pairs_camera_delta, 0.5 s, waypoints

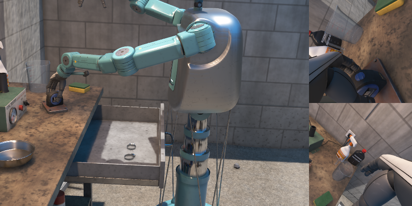R -300 -474 1859, -5 94 34, -100 -5 0, 96, tips 15 -12 123, 21 106 124, 4 106 125. L -456 -26 1757, -24 96 16, 65 28 -71, 50, tips 15 -14 124, 21 -79 125, 4 -79 126. Camera 799, 5 -94 -34

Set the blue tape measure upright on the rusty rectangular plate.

R: position x=+0 y=+0 z=+0 | L: position x=+27 y=-54 z=-15 grip=+5 thumb thumb_x=+0 thumb_y=+2 thumb_z=+0 index index_x=+0 index_y=-3 index_z=+0 middle middle_x=+0 middle_y=-3 middle_z=+0
